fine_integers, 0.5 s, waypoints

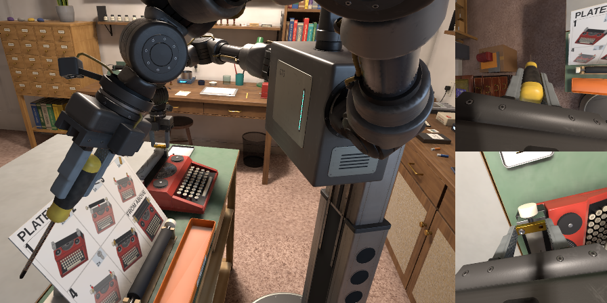R 469 -495 932, 0 0 -100, -94 34 0, 51. L 565 320 1246, 56 15 -82, -48 -74 -47, 29. Base. Camera 437 704 1472, -19 -88 -44, -98 20 2
46917,-49515,93224,18020,-25714,-72,5143,56460,32017,124571,-25514,8964,-7115,2882,0,0,0

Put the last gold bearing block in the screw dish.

44910,-53227,96338,18023,-25712,-71,4155,56432,32039,124602,-25508,8960,-7128,0,1,0,-1
